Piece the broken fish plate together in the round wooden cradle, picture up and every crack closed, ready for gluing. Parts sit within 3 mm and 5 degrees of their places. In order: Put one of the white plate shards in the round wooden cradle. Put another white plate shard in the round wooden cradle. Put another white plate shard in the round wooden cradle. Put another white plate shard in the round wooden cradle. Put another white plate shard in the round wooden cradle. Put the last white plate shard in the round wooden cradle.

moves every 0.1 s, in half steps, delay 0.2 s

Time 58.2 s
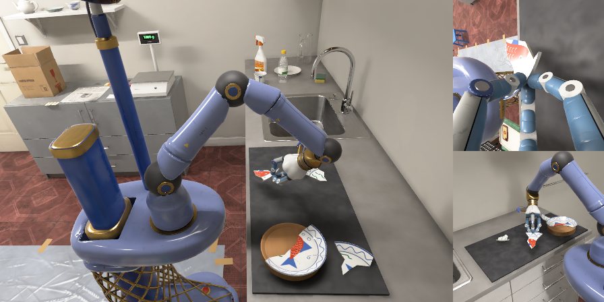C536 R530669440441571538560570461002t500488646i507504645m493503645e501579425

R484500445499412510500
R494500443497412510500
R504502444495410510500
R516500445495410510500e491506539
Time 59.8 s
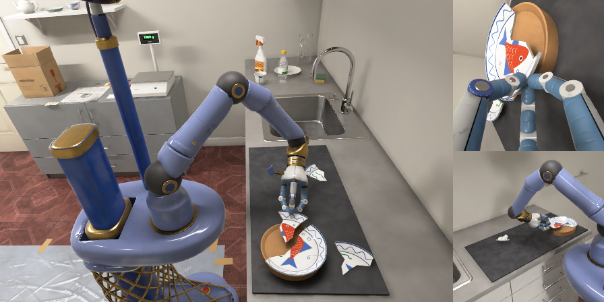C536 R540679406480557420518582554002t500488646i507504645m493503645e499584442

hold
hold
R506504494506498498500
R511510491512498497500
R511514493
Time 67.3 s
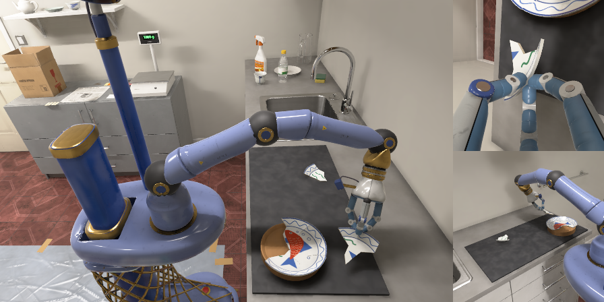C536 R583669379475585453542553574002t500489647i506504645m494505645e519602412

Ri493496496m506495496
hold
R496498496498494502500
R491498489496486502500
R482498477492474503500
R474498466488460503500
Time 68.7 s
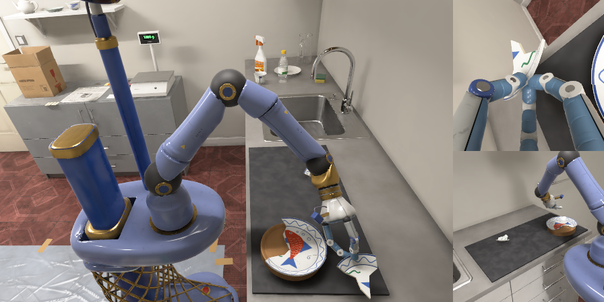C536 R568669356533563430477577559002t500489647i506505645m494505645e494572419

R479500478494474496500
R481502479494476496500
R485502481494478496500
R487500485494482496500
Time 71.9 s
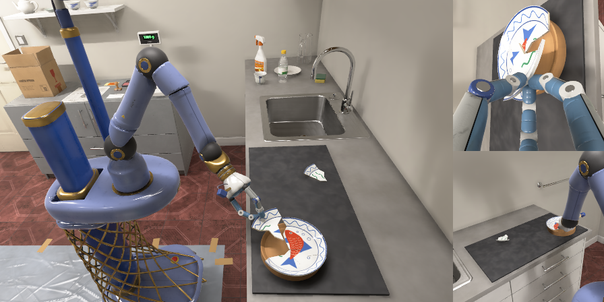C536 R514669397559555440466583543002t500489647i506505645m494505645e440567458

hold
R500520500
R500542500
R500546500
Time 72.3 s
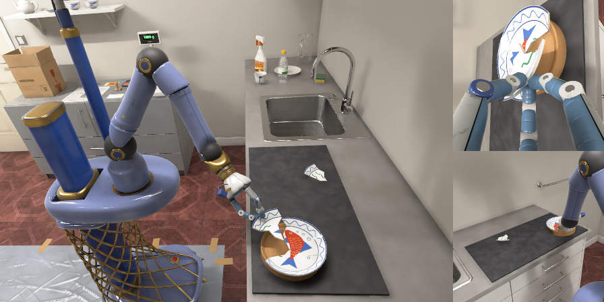C536 R515672397559555440466583543002t500489647i506505645m494505645e442568457

R498538500
R500522500
hold
hold
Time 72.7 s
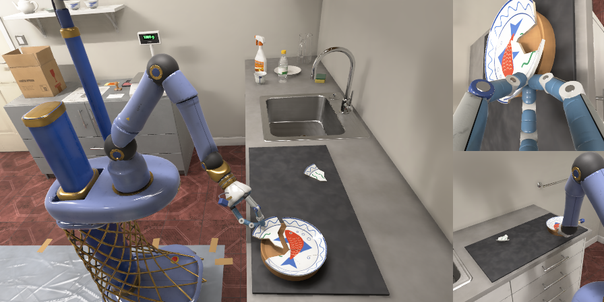C536 R515679397559555440466583543002t500489647i506505645m494505645e448572456

hold
R510502505508498507500
R519506509513496511500
R516510507509496509500
R508512505
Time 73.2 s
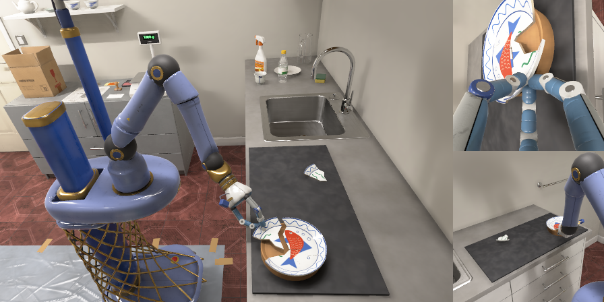C536 R517680398557560444462580546002t500489647i506505645m494505645e447572456

R506510502
R504506502
R502502502
R502502502
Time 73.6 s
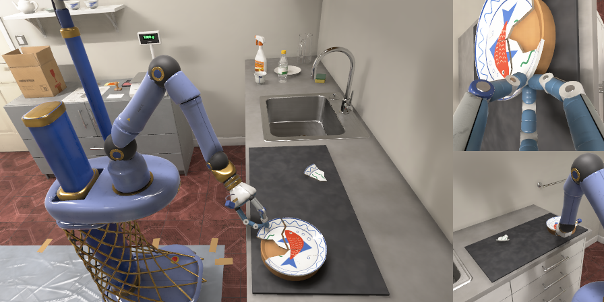C536 R518682399556562445460578547002t500489647i506505645m494505645e449573455

hold
hold
hold
R502500502
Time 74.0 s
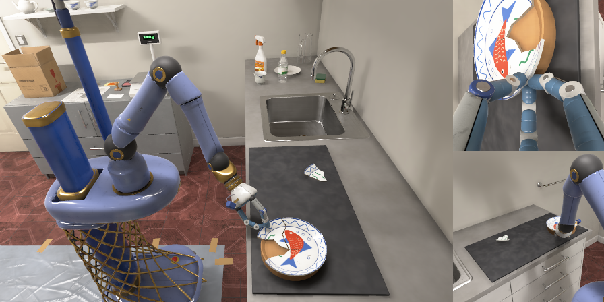C536 R518682399556562445460578547002t500489647i506505645m494505645e449574455

Rt500506497i495496497m505496497
R502500500500498500500t500502499i498499499m502499499
Rt500499500i501500500m499500500
Rt500499500i501501500m499501500
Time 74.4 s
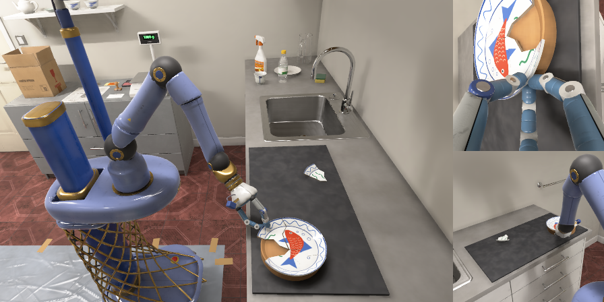C536 R519682399557562446460579547002t500488647i506505646m494504645e449574455

Rt500498500i502501500m498501500
Ri502501500m498501500
Rt500495499i506503500m495503500
Rt500496499m494503500
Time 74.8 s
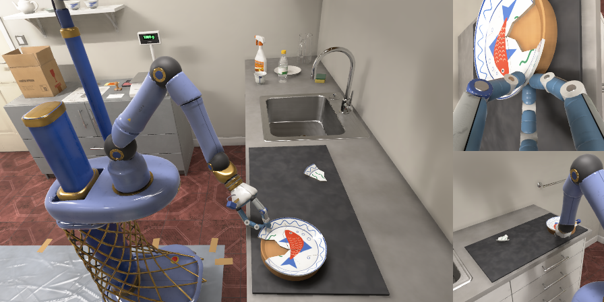C536 R519682399557562446459578547006t500486647i508506646m492505646e449574455

Ri505502501m494503501
Ri503501501
R500498502t500498500i504502501m496502501
R496488504t500497500i505502500m496502500
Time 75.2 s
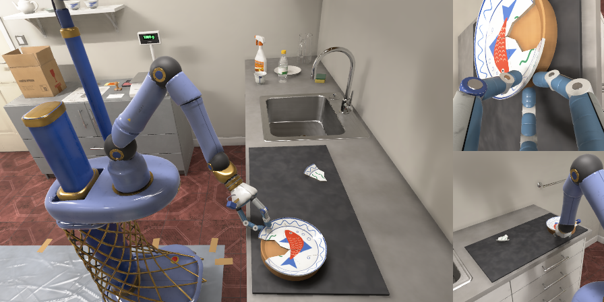C536 R519682399557562446459579547017t500482646i513508646m487508646e449574455

R493478508i504502500
R493466516
R498460526502500500500
R511464543504502502500
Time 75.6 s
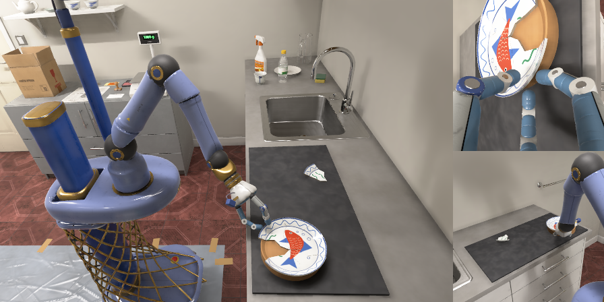C536 R518678401557562446459579547025t500479646i518510646m483511646e445570457

R526474558504502506500
R541488569504500506500e504514583
R549500572506500506500e515530593
R545502565504500506500e514534585
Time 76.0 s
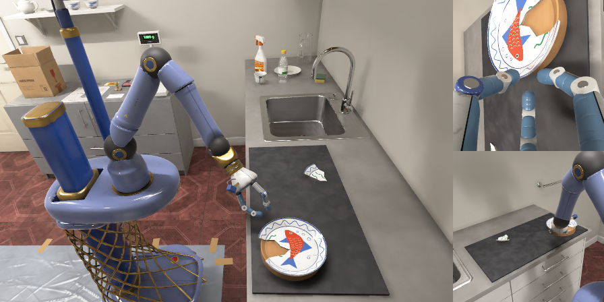C536 R521672411555565447457576549026t500479646i518510647m482511646e442569470

R544502561504500504500e511522543
R549508570506500506500
R556514582507500509500
R563514595507500511500
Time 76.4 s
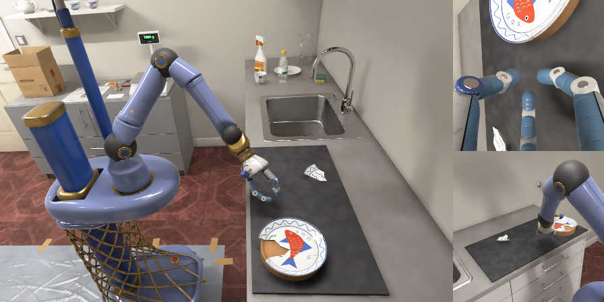C536 R531673426552569450454572552026t500479646i518510647m482511646e445574478

R569512603507500511500
R569512603509500511500
R569512601509500511500
R569512601509498509500
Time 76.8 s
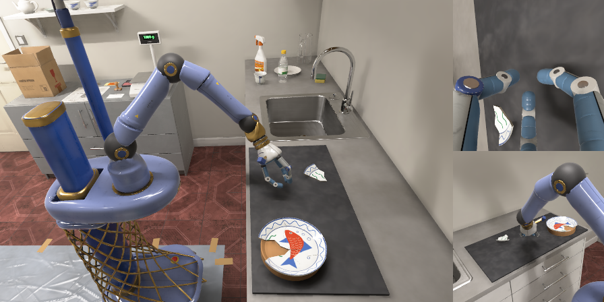C536 R545676447546575453449566555026t500479646i518510647m482511646e454580475

R569514599509498509500
R562510587508500507500
R551508572506498504500
R534506551504498502500
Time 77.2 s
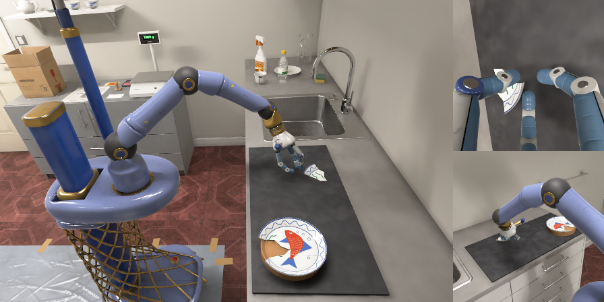C536 R561679471539582458444557560026t500479646i518510647m482511646e465596477

R520502529
R509500513
hold
hold
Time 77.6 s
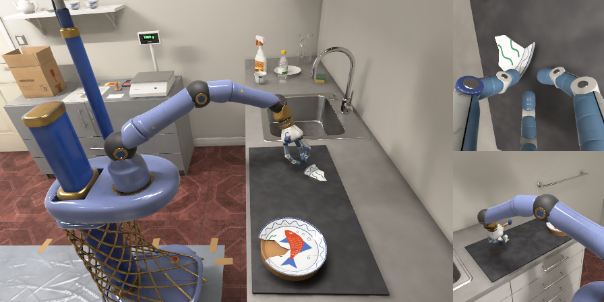C536 R566680479537584460442555561026t500479646i518510647m482511646e469604480

hold
R502504498502500500500
R506508494
R511516493504502498500
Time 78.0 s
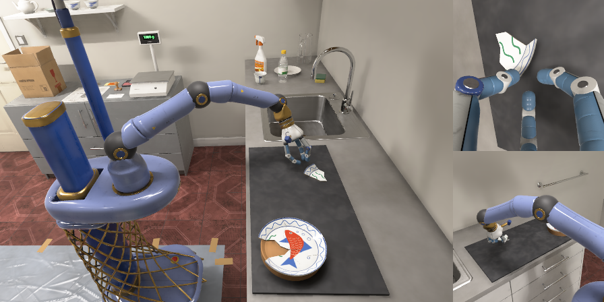C536 R566680479538584461442555561026t500479646i518510647m482511646e469604479

R513520491t500501500i499499500m501499500
R513520491502500498500t500503499i496498498m503498499
R511522489t500501500i498499500m501499500
R511514489t500504500i496498500m503498500
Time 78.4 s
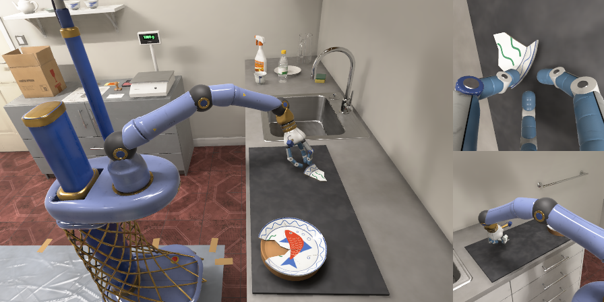C536 R569685477538584462443554563022t500481646i516509646m483510646e471608478

R511506489t500503501m503498501
R506502494t500504501i497498501
R502500498t500504500i496498500m504498500
Rt500505500i496497500m504497500
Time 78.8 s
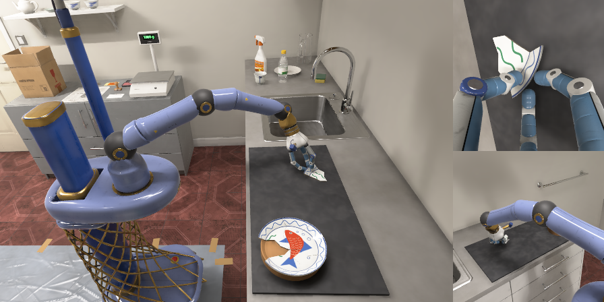C536 R571686475538584462443554563017t500484647i514508647m486508647e472611477

Rt500505500i495497500m504497500
Rt500505500i495497500m504497500
Rt500505500i495497500m505497500
R500500500t500502499i498498499m502499499
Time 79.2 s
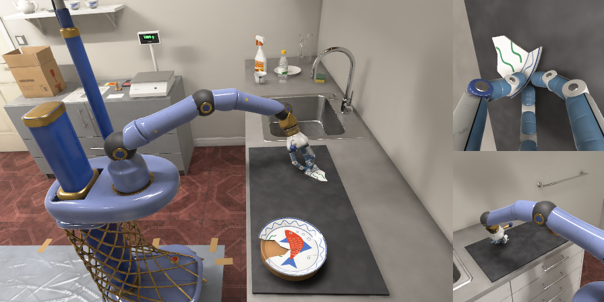C536 R571686475538584462443554563007t500489647i510506647m490506647e472611477

Rt500505497i495496496m505497496
Rt500507495i492494493m508495494
Ri493494495m507495496
R500498500t500508496m505496497
R500494500m506496497
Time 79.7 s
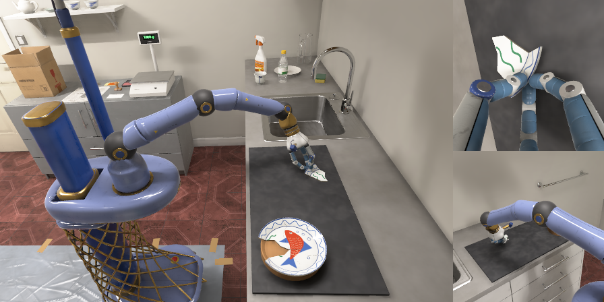C536 R571686475538584462444554563001t500490646i506505645m493504645e472611477

R500488500
R500482500t500505498i493496497
R500474498
R498468498i493496496
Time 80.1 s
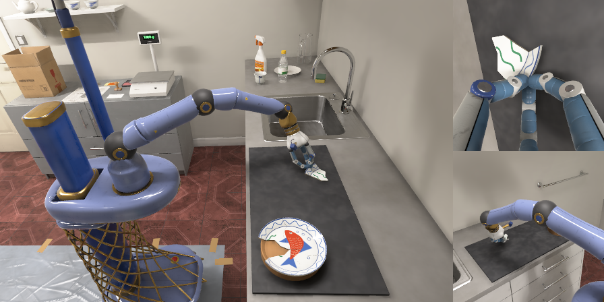C536 R571683475538584462443554563000t500492646i506504646m494504645e472610477

R498468500
R500472500t500506497
R500484498
R500494498
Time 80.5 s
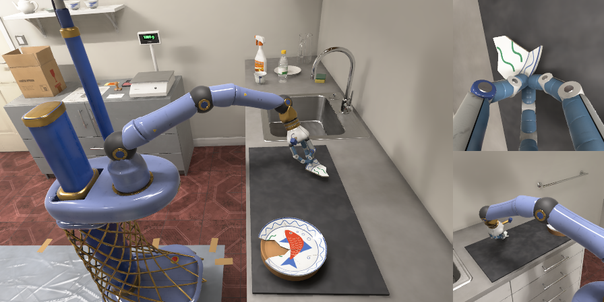C536 R571677475538584462443554562000t500492646i506504646m493504645e471607476

hold
hold
R496488496500506500500
R489478487500512500500
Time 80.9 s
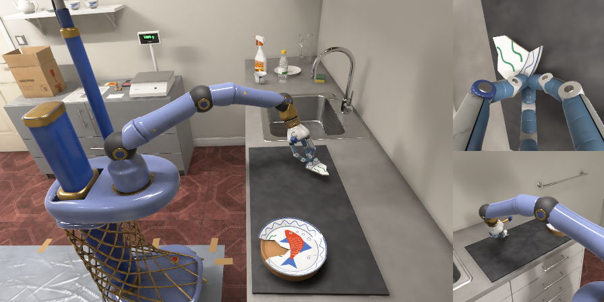C536 R571677475538584462443554562000t500492646i506504646m493504645e471606476

R476472472500526500500
R463470457500542500500
R446480442500560502500
R431492431500574502500
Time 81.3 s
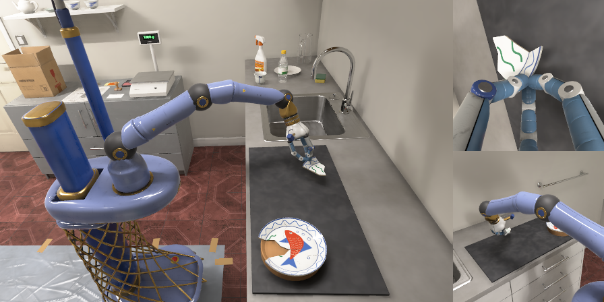C536 R566672469530584456457553572000t500492646i506504646m493504645e470604476

R421496430500584502500
R417496434500586502500
R416498442500586502500
R418500448500588504500
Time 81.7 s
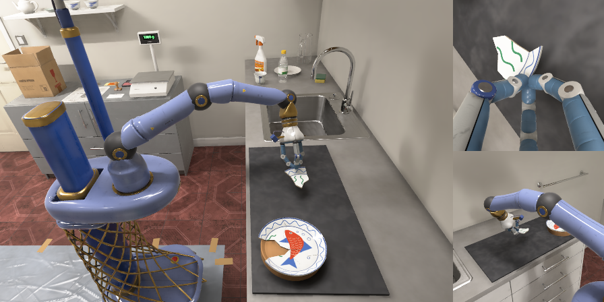C536 R549671454500585448504552585000t500492646i506504646m493504645e470603473

R419500454500588504500
R421500460500588504500
R424500468500588502500
R432500473500586502500
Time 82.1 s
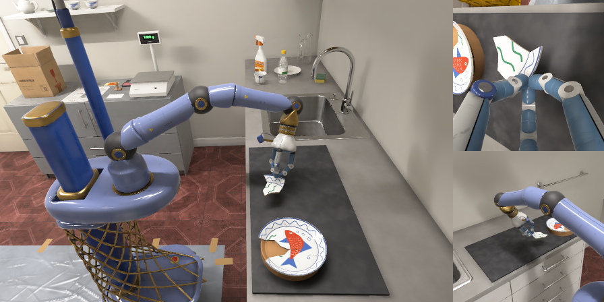C536 R528671443464585462559553561000t500492646i506504646m493504645e471603466

R438498475502588502500
R443500480502588502500
R451500482502586502500
R459498483502588502500
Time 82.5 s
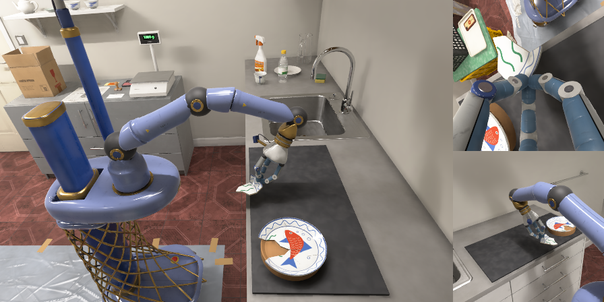C536 R516671440449585488582553521000t500492646i506504646m493504645e470600456

R467498482502588500500
R473500480502588500500e479472462
R481500479502586500500
R488498475502586500500
